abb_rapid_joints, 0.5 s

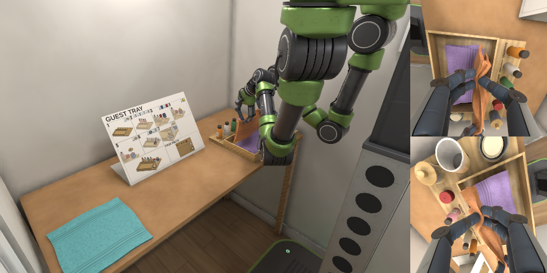R joints 0 0 130 -11 -88 -166, 487 -241 155, 6 0 -100, -95 29 -6, 0, tips 0 -5 141, 12 12 145, -12 11 145. L joints -45 15 109 -29 -90 -145, 480 -88 153, 7 0 -100, 100 0 7, 2, tips 0 8 142, 12 -12 146, -12 -11 145. Torso joints 638. Base. Camera -172 787 677, 63 -60 -50, -69 -72 -2
T_ROB_R: MoveAbsJ [-0.3,-0.1,130.0,-11.2,-87.6,-166.3], vmax, fine, tool0;
T_ROB_R: g_MoveTo 0.0;
T_ROB_R: Set_thumb [0.0,-5.4,141.1];
T_ROB_R: Set_index [11.5,11.6,144.5];
T_ROB_R: Set_middle [-11.5,11.1,145.2];
T_ROB_L: MoveAbsJ [-44.7,15.2,109.5,-29.4,-89.9,-144.8], vmax, fine, tool0;
T_ROB_L: g_MoveTo 2.2;
T_ROB_L: Set_thumb [0.0,7.6,141.9];
T_ROB_L: Set_index [11.5,-12.4,145.9];
T_ROB_L: Set_middle [-11.5,-11.0,145.3];
Set_torso [637.9];
Set_base [0.0,0.0,0.0];

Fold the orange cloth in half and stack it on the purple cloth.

T_ROB_R: MoveAbsJ [-0.4,8.5,125.0,-11.3,-93.2,-167.3], vmax, fine, tool0;
T_ROB_R: Set_thumb [0.0,10.4,132.3];
T_ROB_R: Set_index [11.5,-3.1,137.8];
T_ROB_R: Set_middle [-11.5,-5.7,137.3];
T_ROB_L: MoveAbsJ [-41.1,21.7,105.3,-26.1,-92.8,-148.5], vmax, fine, tool0;
T_ROB_L: g_MoveTo 0.0;
T_ROB_L: Set_thumb [0.0,-9.8,132.8];
T_ROB_L: Set_index [11.5,5.7,137.6];
T_ROB_L: Set_middle [-11.5,6.0,137.3];
Set_base [0.0,0.1,0.0];
